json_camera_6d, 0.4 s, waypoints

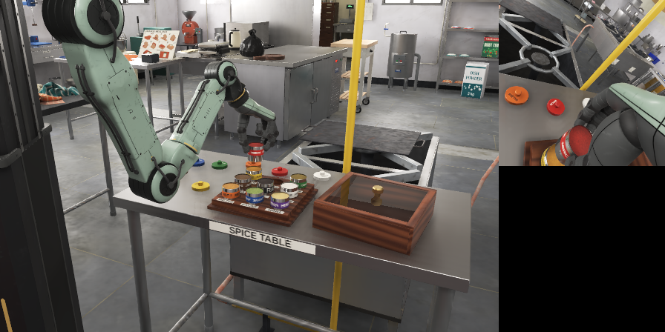R 20 -62 1339, 0 93 36, 87 -17 45, 42, tips 20 25 149, 31 86 150, 8 85 150, -13 50 69. Base. Camera 558, 0 -93 -36
{"arm": {"position": [0.020, -0.062, 1.339], "rotation": [-0.484, -0.316, 0.816, 0.875, -0.172, 0.453], "gripper": 0.042, "thumb": [0.020, 0.025, 0.149], "index": [0.031, 0.086, 0.150], "middle": [0.008, 0.085, 0.150], "ring": [-0.013, 0.050, 0.069]}, "base": [0.000, 0.000, 0.000]}

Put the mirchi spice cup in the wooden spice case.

{"arm": {"position": [0.078, -0.030, 1.316], "rotation": [-0.482, -0.313, 0.819, 0.876, -0.175, 0.449], "gripper": 0.027, "thumb": [0.021, 0.044, 0.145], "index": [0.030, 0.075, 0.148], "middle": [0.007, 0.076, 0.147], "ring": [-0.013, 0.052, 0.068]}, "base": [0.000, 0.000, 0.000]}
